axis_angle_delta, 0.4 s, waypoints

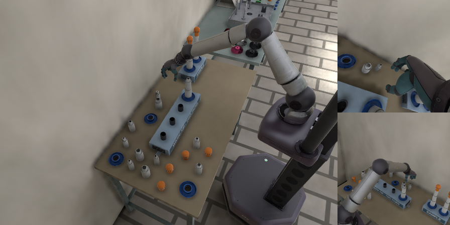R 715 112 958, 0 1 -100, 99 12 0, 50, tips 15 14 124, 24 80 126, 6 79 125, -10 40 66, -21 40 59. Base. Camera 15 886 1884, 44 -47 -77, -77 -64 -6

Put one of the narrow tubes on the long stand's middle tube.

position: 8.0 4.1 -10.6; rotation: -0.11 -0.04 0.99 2.2; gripper: 5.1; thumb: 0.0 -0.1 0.0; index: 0.0 0.0 0.0; middle: 0.0 0.0 0.0; ring: 0.0 0.0 0.0; little: 0.0 -0.1 0.1
